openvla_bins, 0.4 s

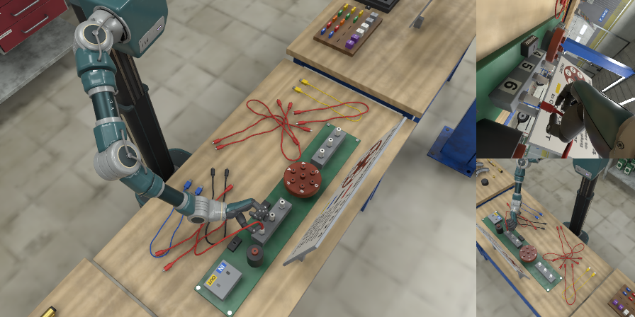R 87 216 1338, 77 62 -12, 62 -71 33, 9, tips 18 29 107, 18 62 107, 6 44 76, -10 41 63, -21 39 59. Base. Camera 2181, -5 -53 -85

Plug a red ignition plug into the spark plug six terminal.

127 126 129 128 128 128 17 127 130 127 128 128 128 128 128 127 128 128 129 128 128 128 128 128 128
